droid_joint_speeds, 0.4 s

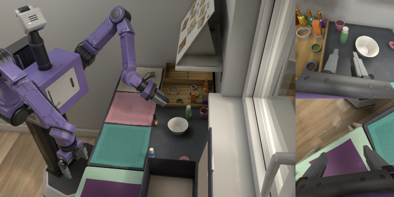R joints 169 0 -7 119 18 -59 8, 427 -284 889, 0 0 -100, 0 100 0, 94. L joints 146 38 26 128 -118 -64 -46, 559 240 866, 79 18 -58, 23 -97 1, 35. Torso joints 592. Base. Camera 1075 -710 1829, -41 63 -66, 87 49 -7

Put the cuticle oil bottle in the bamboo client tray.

[0.00, 0.00, 0.00, 0.00, 0.00, -0.01, 0.01, 0.00, -0.07, -0.38, 0.31, 0.18, 0.20, -0.28, 0.41, 0.63, -0.002, 0.000, 0.000, 0.000]
